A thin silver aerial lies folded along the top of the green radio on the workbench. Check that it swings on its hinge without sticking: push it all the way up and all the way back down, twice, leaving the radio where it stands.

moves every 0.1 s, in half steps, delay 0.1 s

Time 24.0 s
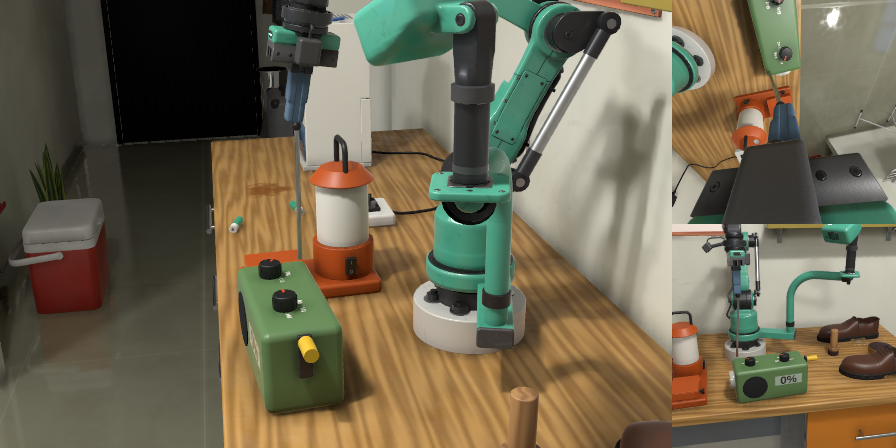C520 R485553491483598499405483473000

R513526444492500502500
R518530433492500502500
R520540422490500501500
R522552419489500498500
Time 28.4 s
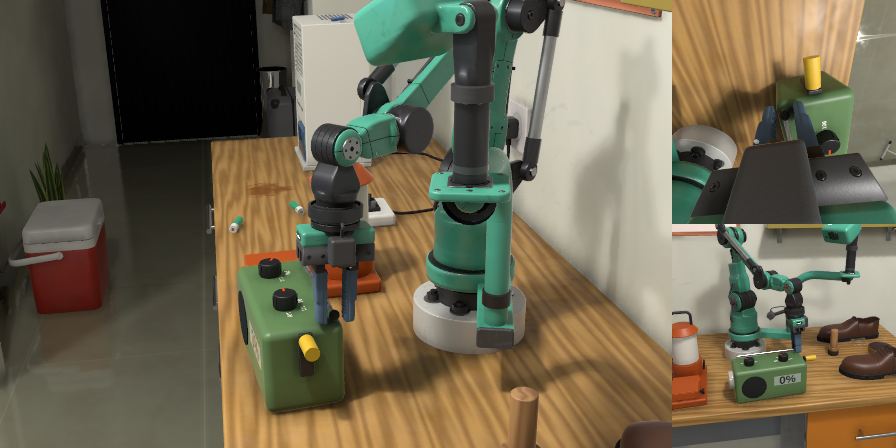C520 R496599452496600493403495475019

hold
R500500500500500500496
hold
hold
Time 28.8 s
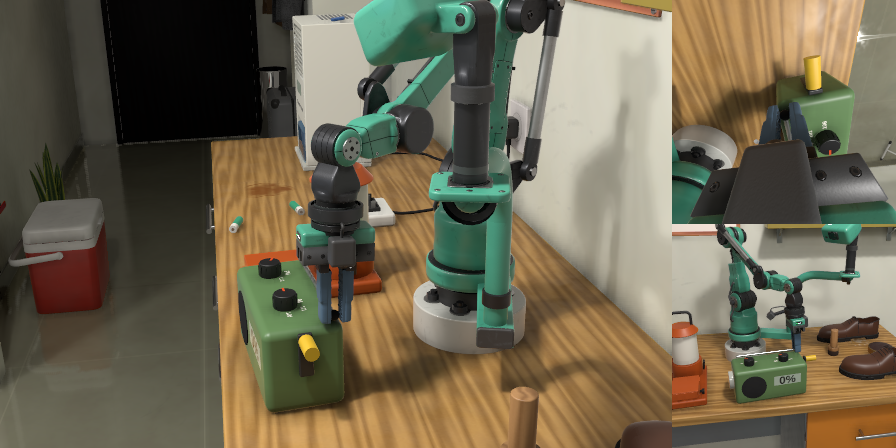C520 R496599452496600493403495475011

hold
R500500500500500500496
R500500500500500500504
hold
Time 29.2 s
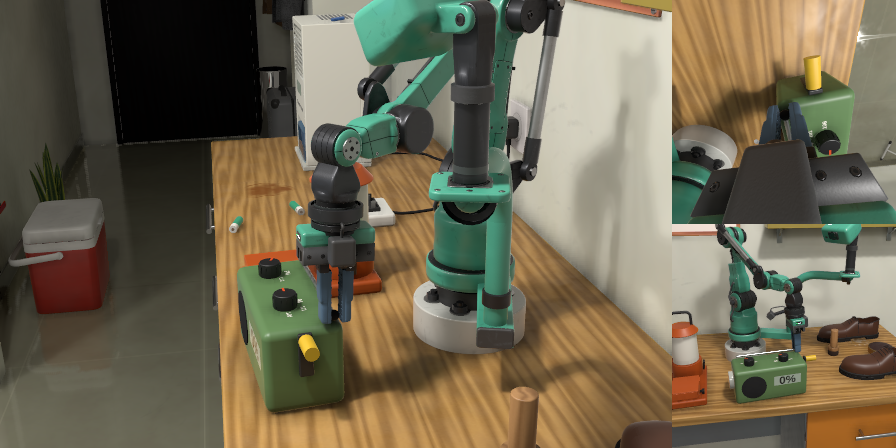C520 R496599452496600493403495475011

hold
hold
hold
hold
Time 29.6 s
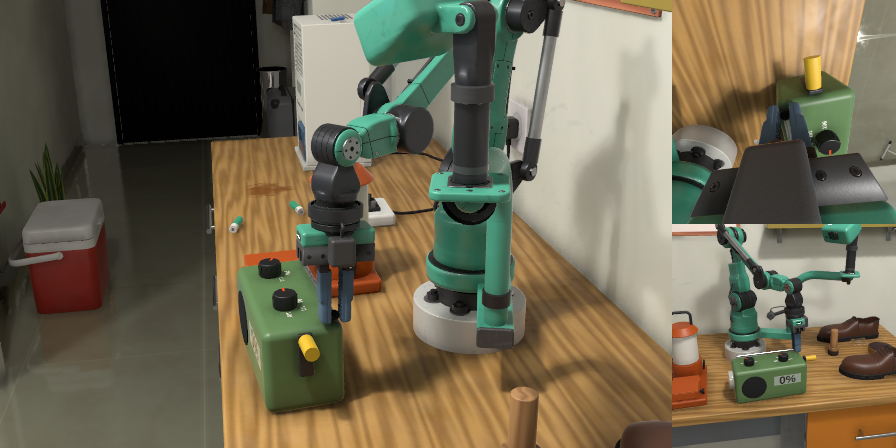C520 R496599452496600493403495475011

R500488500
R500476500
R499460502497500505500
R498446506495500508500
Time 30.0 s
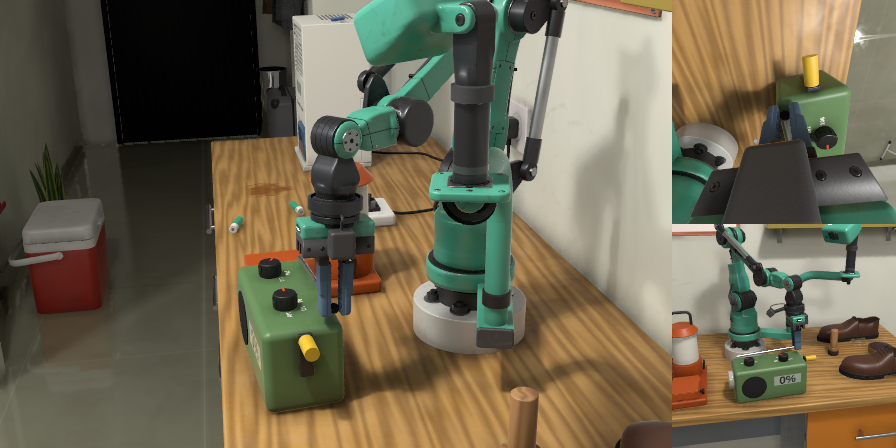C520 R496596452496600493403495475011

R496438509493500510500
R496440514493502510500
R496444517492502512500
R496450517493502510500
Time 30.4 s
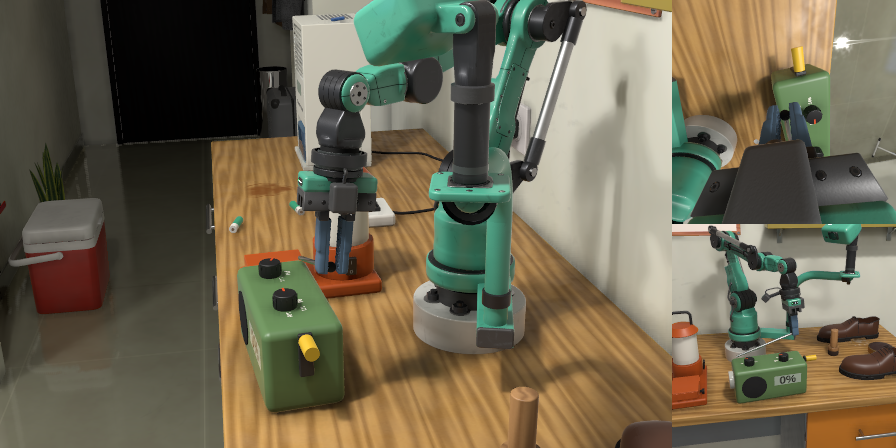C520 R495586454490599489404488475011

R495452518493500510500
R494458520495500508500
R495464518496502507500
R495468518496502507500
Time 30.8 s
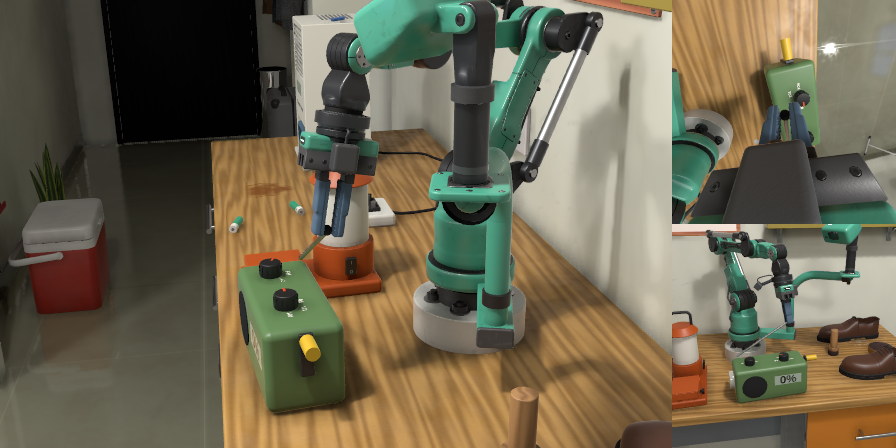C520 R494576458483597484405480477011

R495470518496502507500
R495474516497500505500
R497480512498500503500
R497486508498500503500
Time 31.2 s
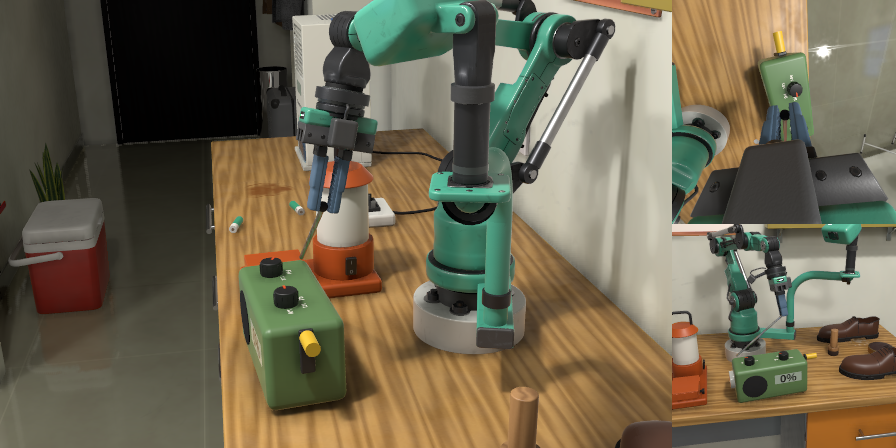C520 R493571462480596481405476478010

hold
R499494502
hold
hold
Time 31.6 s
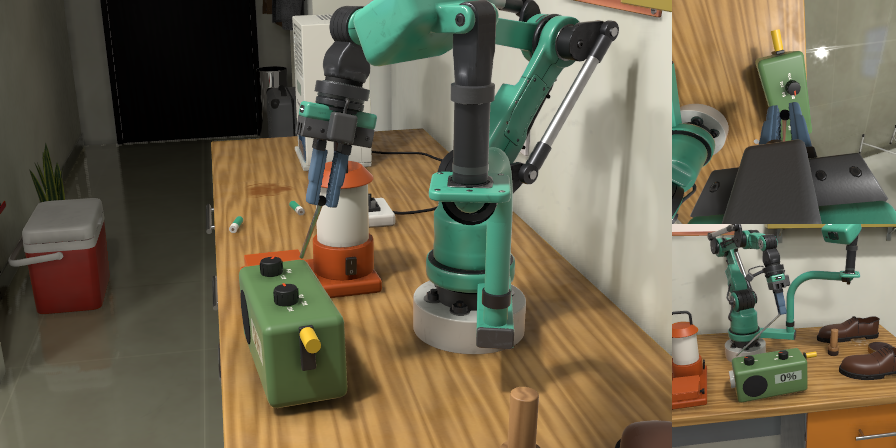C520 R493570463479596480406475478010

R504502498502500504500
R506504494504500505500
R507506493504500505500
R504504493503500502500
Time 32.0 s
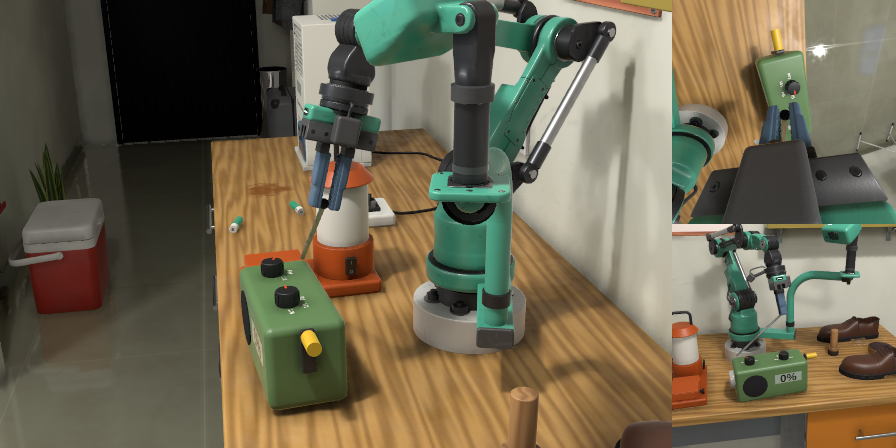C520 R494571462477596482406473478010

R502500497502500501500
hold
hold
R500502500500500500514
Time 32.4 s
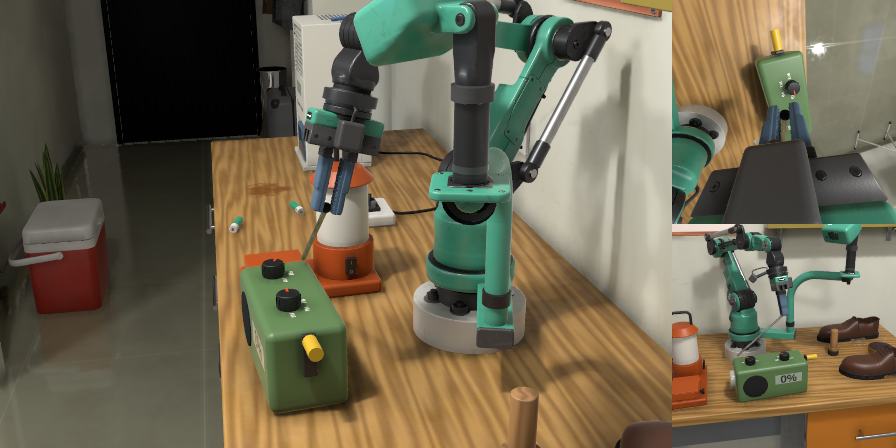C520 R494571461476596483406473477010

hold
hold
hold
hold
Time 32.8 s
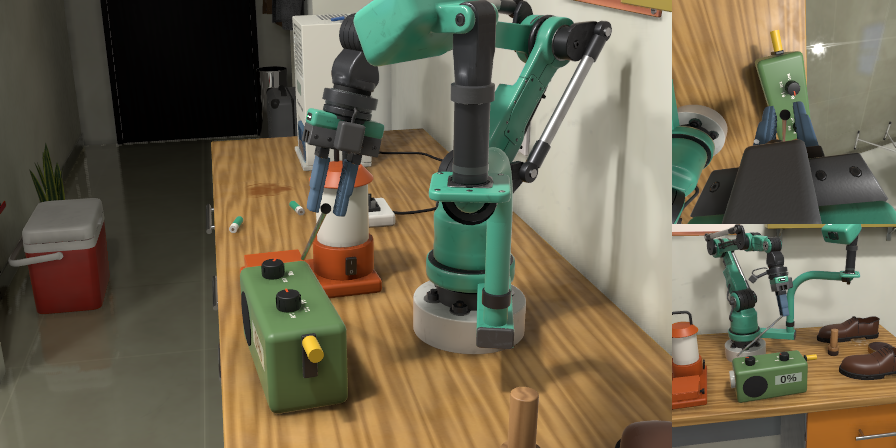C520 R494572461476596483406473477024

hold
hold
hold
R505484503
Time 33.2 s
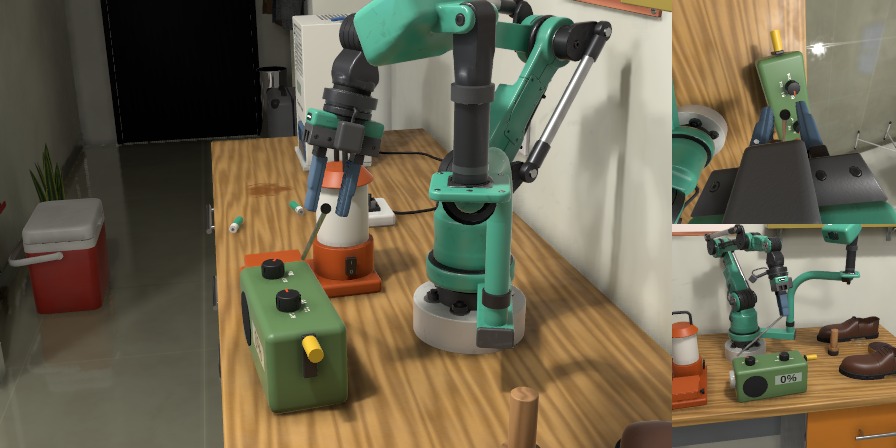C520 R494572461476596483406473477024

R508470505
R507476504
hold
hold
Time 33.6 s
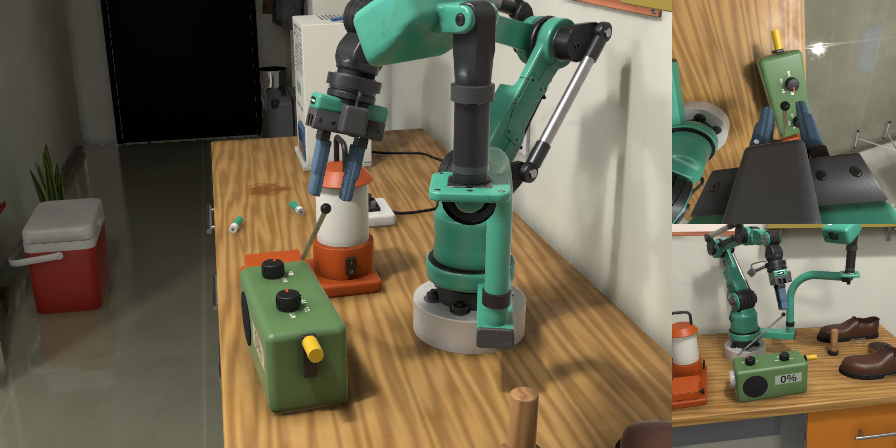C520 R495568462476596483406473477024

hold
R499500497503502499476
R500500493503506499500
R500502488504510498500
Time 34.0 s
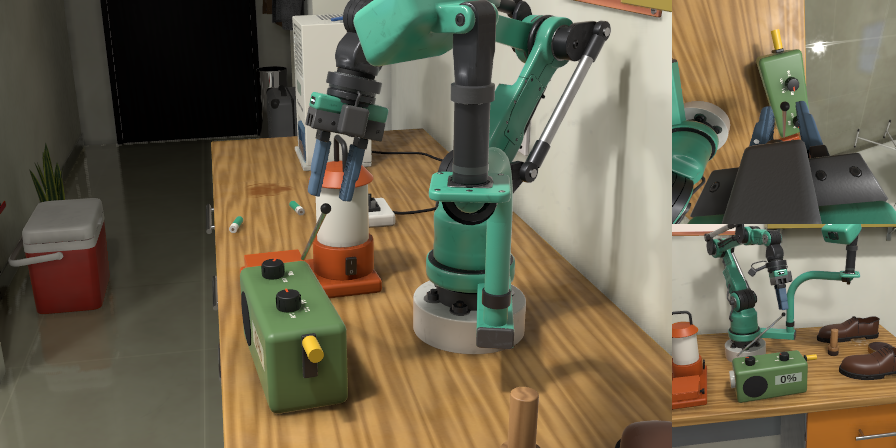C520 R495568462476596484406473478024

R500504486506514494500
R499504483508516496500
R501506484508518496500
R500508486509518497500
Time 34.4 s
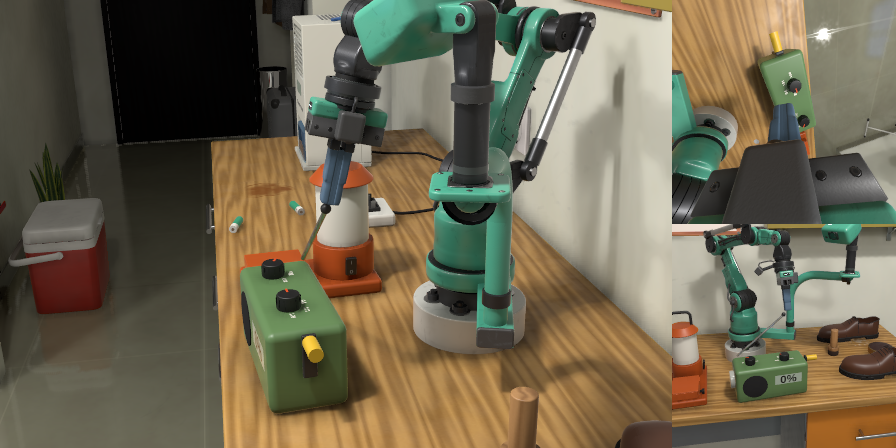C520 R495568458478597491404476487000

R500510486509520497500
R500514486511522498500
R500516486511524498500
R500522488513528499500
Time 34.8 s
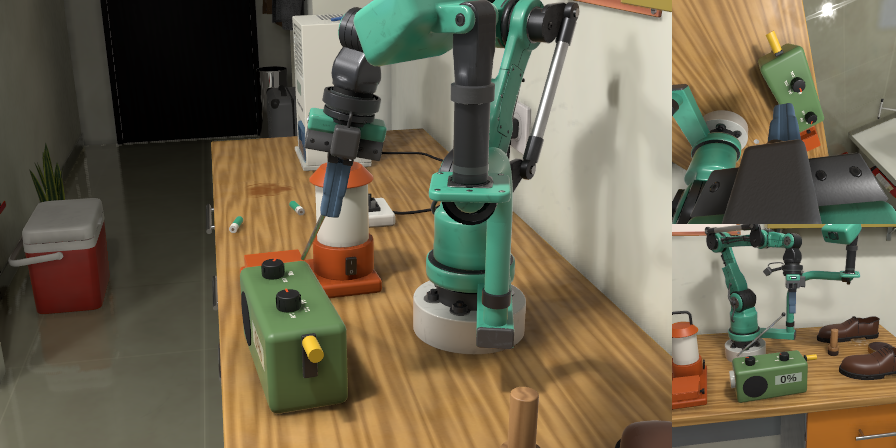C520 R495571455479598501402479499000

R499526490513530499500
R500530493514532500500
R501534496516534501500
R500538500517534504500
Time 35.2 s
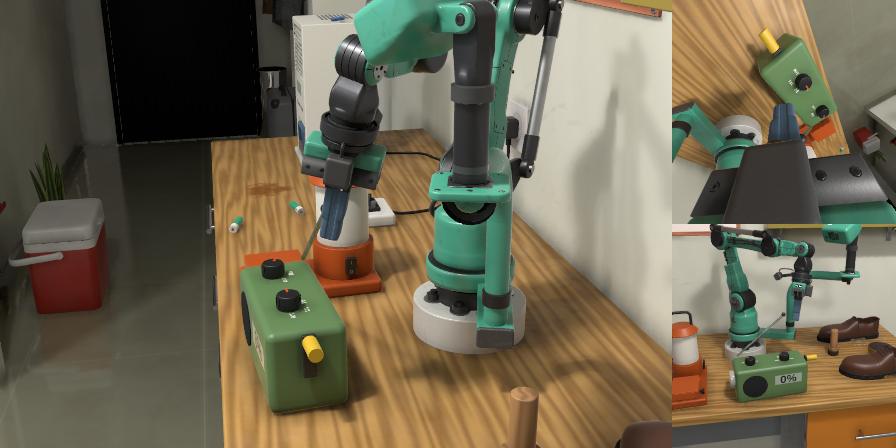C520 R495576454481597516404479519000

R499538502517534504500
R499538504516534505500
R500538507516534508500
R498536511515534510500
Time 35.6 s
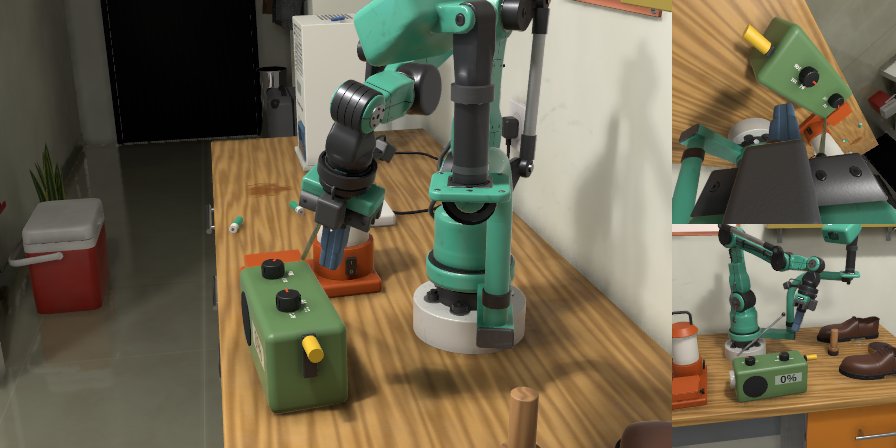C520 R495585454484594531412472539000

R496534514516534513500
R495532518513532516500
R494530520514530519500
R493526522515530522500
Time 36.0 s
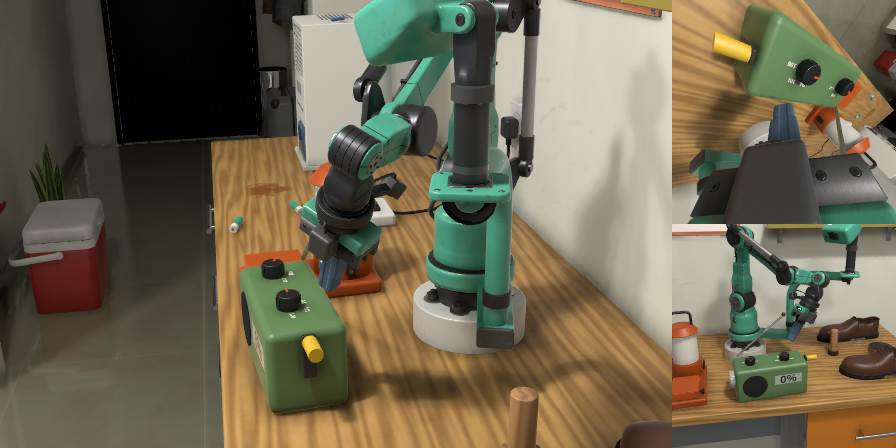C520 R494592457484588545427459555000

R491522525515528522500
R489518528514524526500
R485514531515520529500
R482508534515516532500
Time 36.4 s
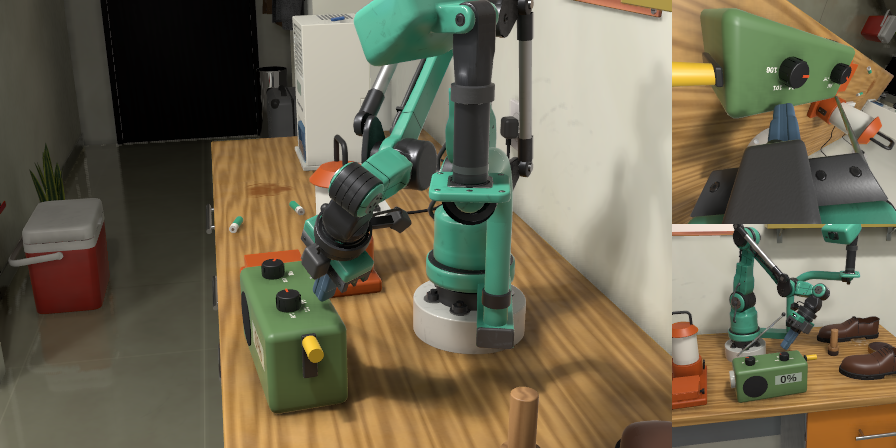C520 R492596463479579557447441561000

R480504537515512532500
R479502539514508533500
R478500538516506534500
R480500537517504533500
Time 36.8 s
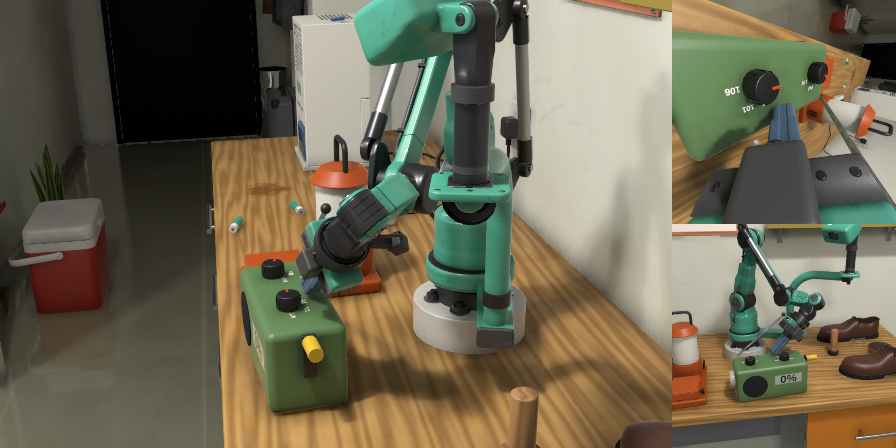C520 R488597471466566567468425558000

R483500537518502531500
R487498527513500523500
R493498517509500515500
R497502508504500508500
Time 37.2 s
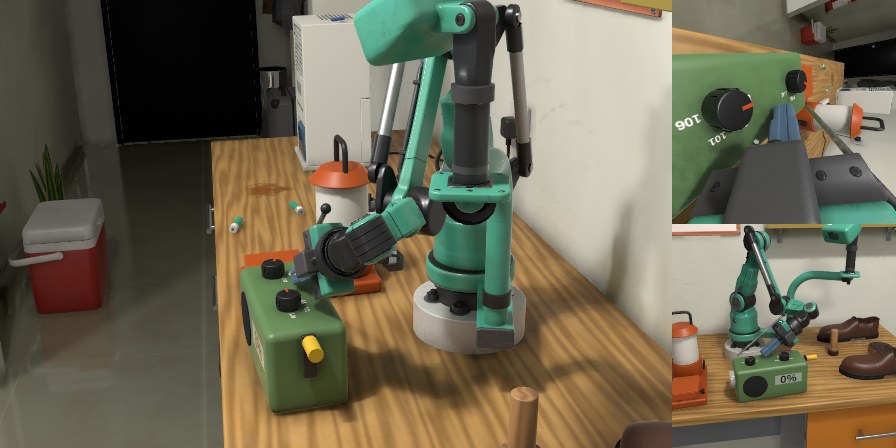C520 R485597477456551574484415550000

R498508503501500503500
R499510502496500499500
R499510502492500497500
R499510502488500497500
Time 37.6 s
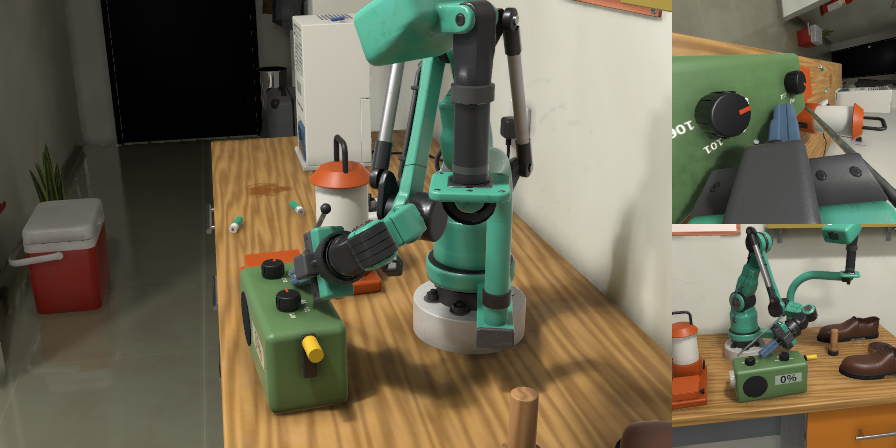C520 R484598478455550574487414550000

R498512503482500495500
R498514503472500491500
R498516503464500489500
R498516503457500489500
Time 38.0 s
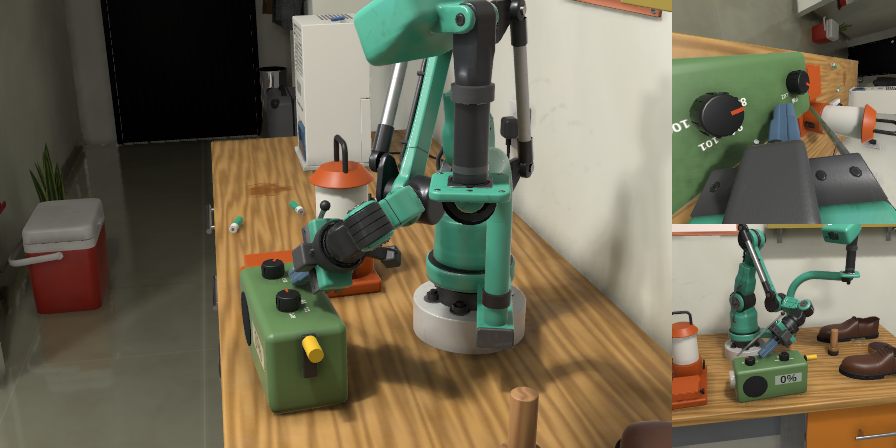C520 R484598478457561567484422560000

R498516503456500488500
R498518503456498490500
R498518503456498490500
R498520503453498491500
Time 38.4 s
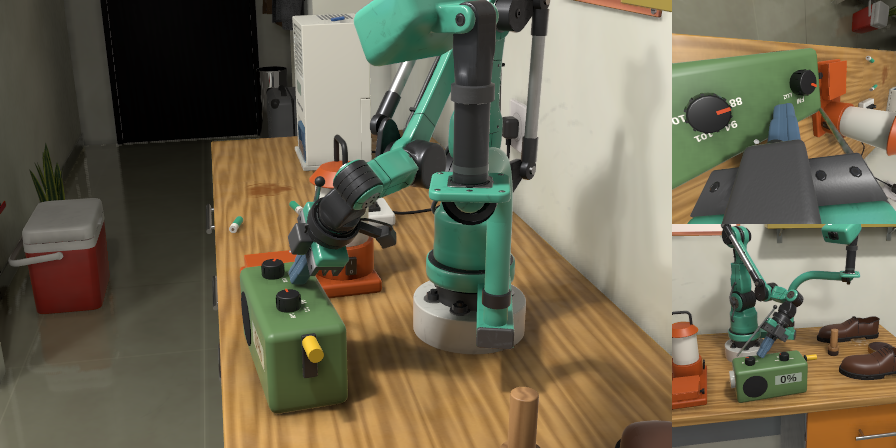C520 R484598479461576552480438576000

R497520501454498489500
R497520501456496490500
R497522501455496492500
R498522499454498494500
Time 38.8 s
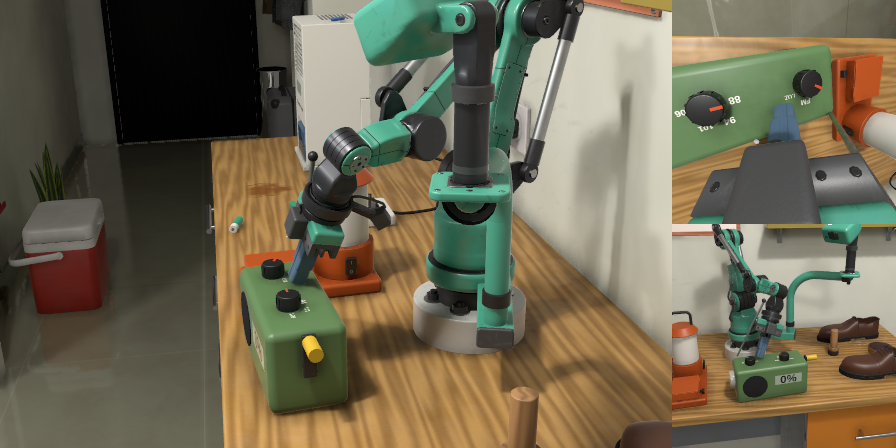C520 R484599479467591526475465590000

R498522499457500493500
R499522497461500494500
R498520496467500495500
R498520496470500495500
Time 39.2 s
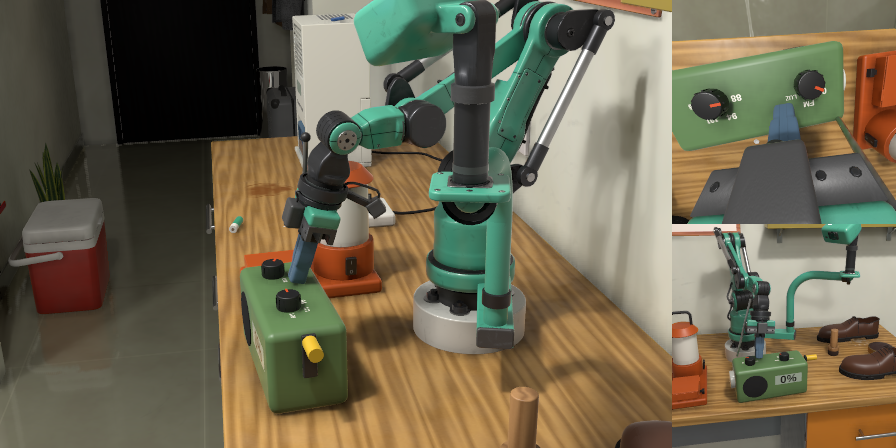C520 R484599479471596503474489596000

R499520494470500495500
R499518494466500494500
R500518493461500491500
R499516494464500493500
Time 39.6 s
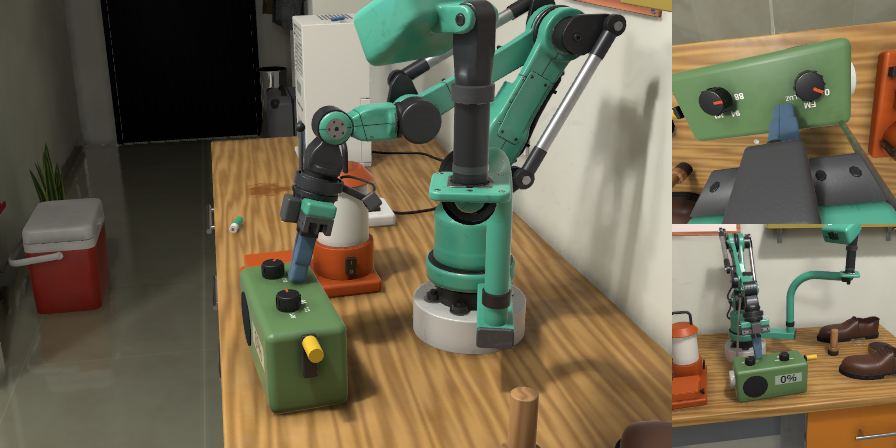C520 R484599479476596486474507596000

R499516494472500496500
hold
R500518493487500498500
hold
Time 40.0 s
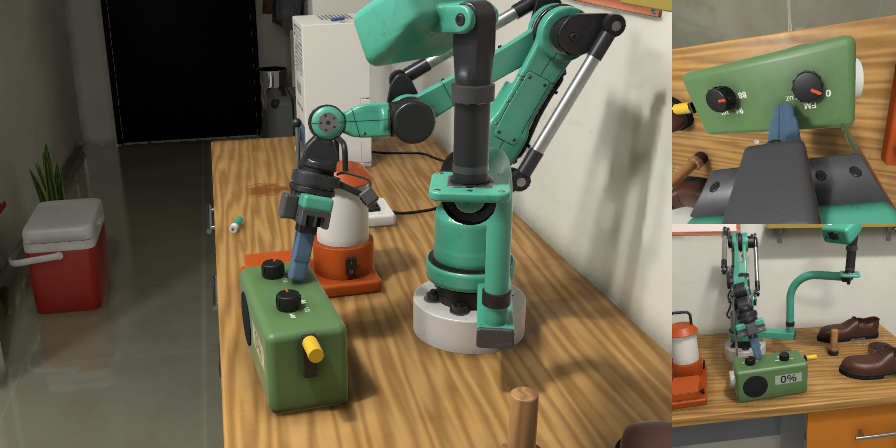C520 R484599479478595476475518595000

hold
R501512496496500502500
R501504496508500503500
R503498495519498496500
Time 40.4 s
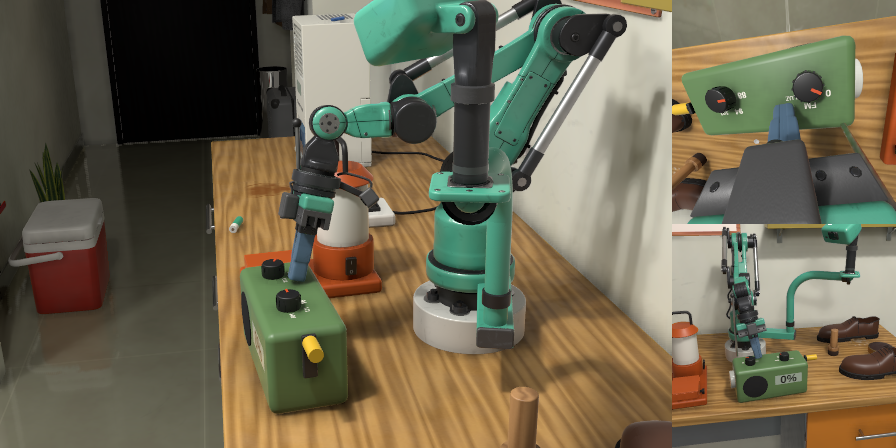C520 R484599479478595478475516595000

R505490496524498489500
R503476499517498489500
R504462501508500496500
R506440502503500499500
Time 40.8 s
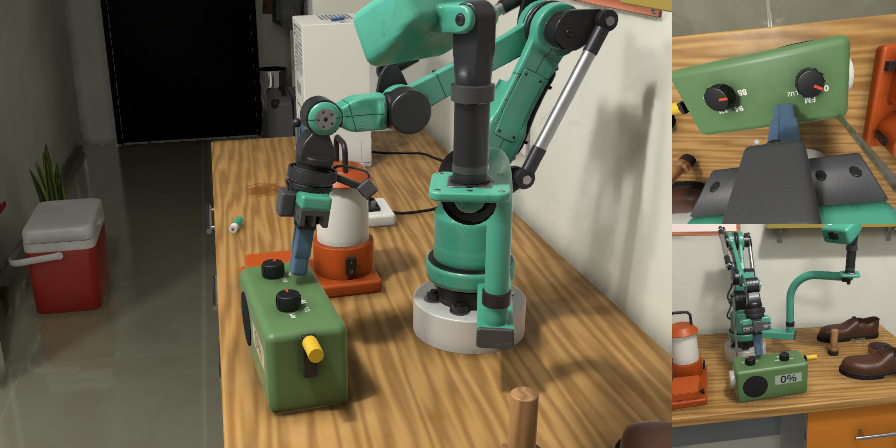C520 R484596479483598493474503596000

R508416503503500499500
R508402505506500499500
R509402508506500499500
R508404513506500499500
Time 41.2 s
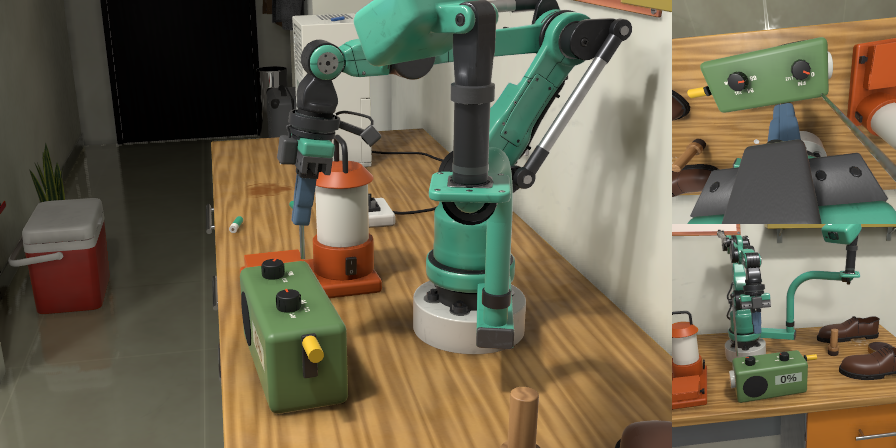C520 R486578480483598496474500597000

R506414516504500501500
R504424519504500501500
R502434523
R500446526503500499500
